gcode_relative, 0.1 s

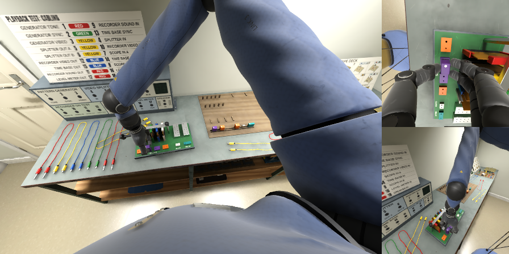R 518 196 70, 5 0 -100, 99 9 5, 19, tips 0 -21 175, 15 20 178, -15 20 178. Base. Head -7 52. Camera 131 -10 712, 61 -7 -79, -12 -99 0

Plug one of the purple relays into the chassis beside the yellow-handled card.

G91 G1 X0.7 Y-0.2 Z2.1 A0.0 B0.0 C0.0 S18.6
